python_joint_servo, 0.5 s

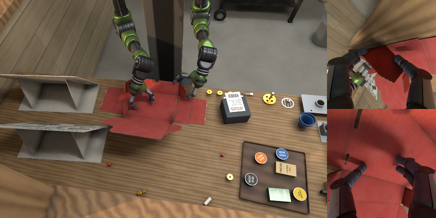R joints -27 2 103 -36 -86 -93, 514 -65 22, 22 18 -96, -53 85 4, 66, tips 0 -43 146, 12 40 147, -12 40 146. L joints 6 -16 120 15 -68 -131, 434 135 49, 14 -68 -72, 77 53 -36, 69, tips 0 38 145, 12 -40 146, -12 -56 145. Torso joints 677. Base. Camera 1144 140 1057, -50 -8 -86, -8 100 -4
right.servo_j([-0.463, 0.037, 1.793, -0.633, -1.507, -1.623])
right.gripper.move(0.066)
right.move_thumb(0.000, -0.043, 0.146)
right.move_index(0.012, 0.040, 0.147)
right.move_middle(-0.012, 0.040, 0.146)
left.servo_j([0.104, -0.284, 2.095, 0.263, -1.191, -2.287])
left.gripper.move(0.069)
left.move_thumb(0.000, 0.038, 0.145)
left.move_index(0.012, -0.040, 0.146)
left.move_middle(-0.012, -0.056, 0.145)
torso.move(0.677)
base.move(0.000, 0.000, 0.000)

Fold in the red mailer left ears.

right.servo_j([-0.462, 0.034, 1.763, -0.633, -1.484, -1.609])
right.gripper.move(0.051)
right.move_thumb(0.000, -0.040, 0.146)
right.move_index(0.012, 0.039, 0.148)
right.move_middle(-0.012, 0.041, 0.146)
left.servo_j([0.025, -0.255, 2.069, 0.305, -1.096, -2.543])
left.gripper.move(0.053)
left.move_thumb(0.000, 0.037, 0.145)
left.move_index(0.012, -0.037, 0.146)
left.move_middle(-0.012, -0.044, 0.147)
torso.move(0.676)
